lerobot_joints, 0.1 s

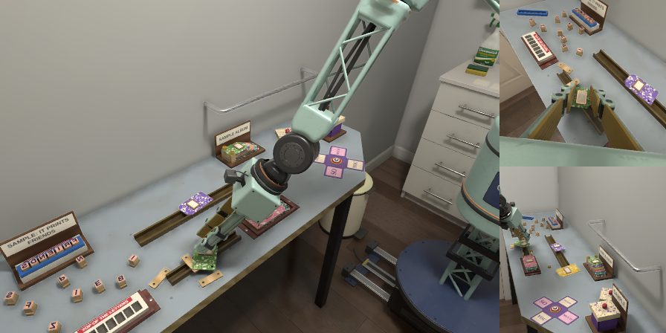R joints 26 56 97 44 -14 -27, 923 -492 69, 46 -41 -78, -70 -71 -4, 37. Torso joints 158. Camera 1249 4 726, -56 -58 -59, -72 69 1
{"j1.pos": 25.6, "j2.pos": 55.8, "j3.pos": 97.2, "j4.pos": 44.4, "j5.pos": -14.3, "j6.pos": -27.2, "grip.pos": 21, "t1.pos": 157.9}

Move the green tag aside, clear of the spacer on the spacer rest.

{"j1.pos": 25.7, "j2.pos": 55.8, "j3.pos": 97.2, "j4.pos": 43.6, "j5.pos": -14.2, "j6.pos": -26.4, "grip.pos": 21, "t1.pos": 157.9}
